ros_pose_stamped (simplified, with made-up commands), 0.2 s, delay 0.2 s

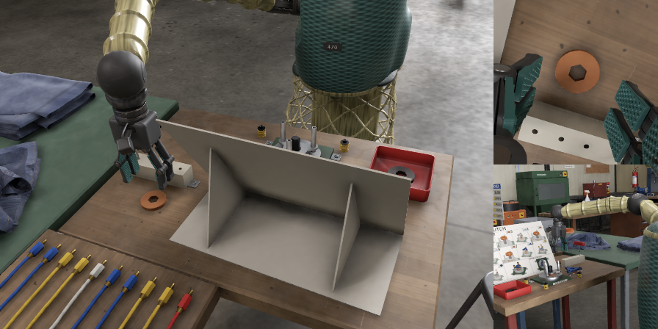R 969 -211 80, 1 0 -100, 4 -100 0, 72. Camera 1534 289 658, -71 -34 -62, -38 92 -7
pose: {position: {x: 0.9693, y: -0.2106, z: 0.0801}, orientation: {x: -1.000, y: -0.022, z: -0.004, w: 0.000}}
gripper: {position: 0.0723}

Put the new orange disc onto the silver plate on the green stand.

pose: {position: {x: 0.9625, y: -0.2117, z: 0.0661}, orientation: {x: -1.000, y: -0.022, z: -0.004, w: 0.000}}
gripper: {position: 0.0693}
